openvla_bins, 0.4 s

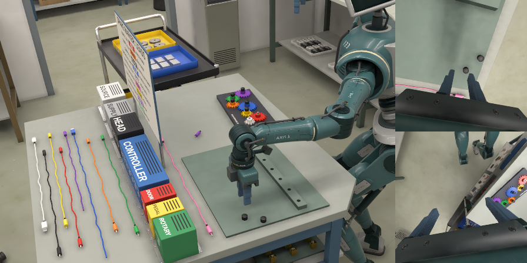R 433 -532 2018, 8 85 52, -38 51 -77, 110. L 138 192 1408, 8 85 53, 31 48 -82, 32. Base. Camera 986, -8 -85 -52

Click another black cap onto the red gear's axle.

128 128 128 128 128 128 255 128 147 128 128 128 128 74 128 128 128
